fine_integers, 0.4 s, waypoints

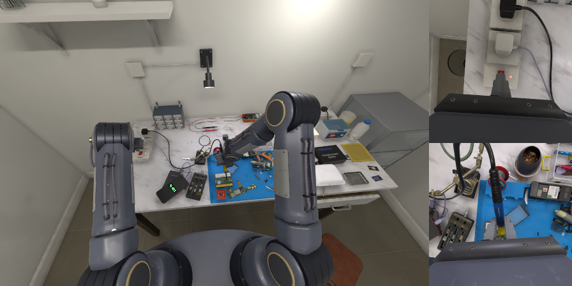R 516 -108 100, 34 7 -94, 18 -98 0, 16. L 667 374 83, 34 4 -94, 0 -100 -4, 0. Base. Head -6 50. Camera 51 -7 827, 64 -7 -77, -10 -99 0
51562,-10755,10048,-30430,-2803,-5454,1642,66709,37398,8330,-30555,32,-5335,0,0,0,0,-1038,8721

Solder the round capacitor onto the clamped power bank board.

52493,-11240,11111,-30778,-817,-5574,2,66712,37390,8336,-30553,33,-5334,0,-16,1,-1,-1060,8701
